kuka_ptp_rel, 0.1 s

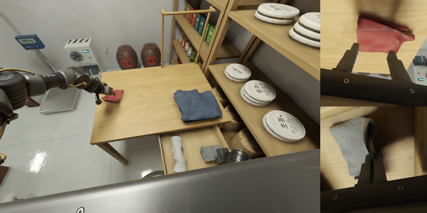R joints -30 13 26 116 -68 -61 144, 230 -381 726, 24 0 -97, -97 0 -24, 3. L joints 86 26 -121 67 -33 -4 -62, 717 254 889, 45 -15 -88, 31 95 0, 56. Torso joints 817. Base. Head -9 54. Camera 122 -11 1503, 58 -9 -81, -15 -99 0

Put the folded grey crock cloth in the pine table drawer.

R: PTP_REL {A1 0.11, A2 0.15, A3 -0.02, A4 -0.15, A5 -0.48, A6 0.02, A7 0.50}
R: GRIP(0.0)
